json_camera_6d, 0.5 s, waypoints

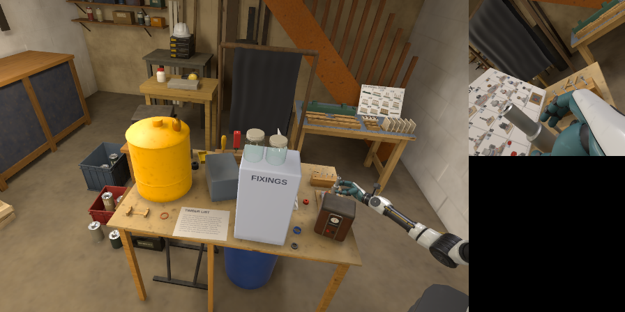R 550 172 1383, -94 1 33, 28 -52 81, 41, tips 15 18 124, 24 74 125, 6 74 125, -10 41 62, -21 39 56. Base. Camera 1038, 5 -82 -57
{"arm": {"position": [0.550, 0.172, 1.383], "rotation": [-0.182, -0.853, -0.489, 0.275, -0.521, 0.808], "gripper": 0.041, "thumb": [0.015, 0.018, 0.124], "index": [0.024, 0.074, 0.125], "middle": [0.006, 0.074, 0.125], "ring": [-0.010, 0.041, 0.062], "little": [-0.021, 0.039, 0.056]}, "base": [0.000, 0.000, 0.000]}

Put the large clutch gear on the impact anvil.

{"arm": {"position": [0.531, 0.049, 1.273], "rotation": [-0.265, -0.874, -0.408, 0.358, -0.482, 0.799], "gripper": 0.041, "thumb": [0.015, 0.018, 0.125], "index": [0.024, 0.074, 0.125], "middle": [0.006, 0.075, 0.125], "ring": [-0.010, 0.040, 0.066], "little": [-0.021, 0.039, 0.060]}, "base": [0.000, 0.000, 0.000]}
